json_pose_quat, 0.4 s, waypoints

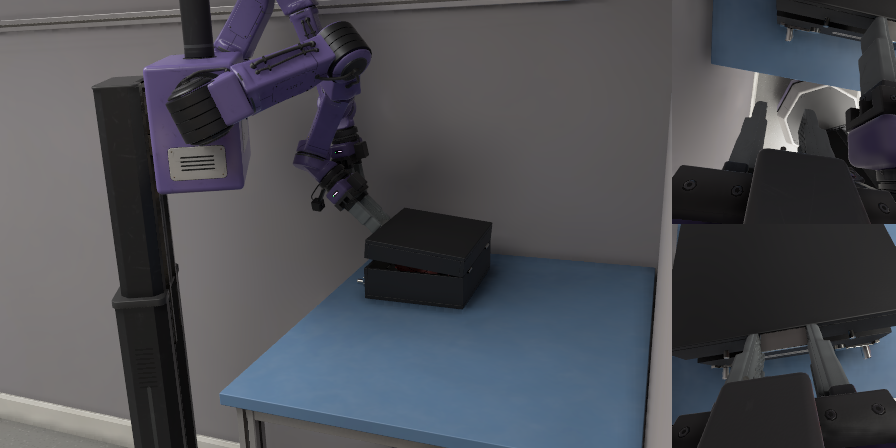R 407 8 133, 65 -34 -68, -46 -89 0, 44. L 373 141 172, 18 -9 -98, -46 -89 0, 33. Base. Camera 226 -1591 608, 5 96 -28, 100 -7 -5
{"right": {"position": [0.407, 0.008, 0.133], "rotation": [0.093, 0.890, -0.216, 0.390], "gripper": 0.044}, "left": {"position": [0.373, 0.141, 0.172], "rotation": [0.022, 0.967, -0.235, 0.097], "gripper": 0.033}, "base": [0.000, 0.000, 0.000]}

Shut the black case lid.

{"right": {"position": [0.402, 0.012, 0.115], "rotation": [0.094, 0.890, -0.216, 0.391], "gripper": 0.039}, "left": {"position": [0.373, 0.142, 0.172]}}
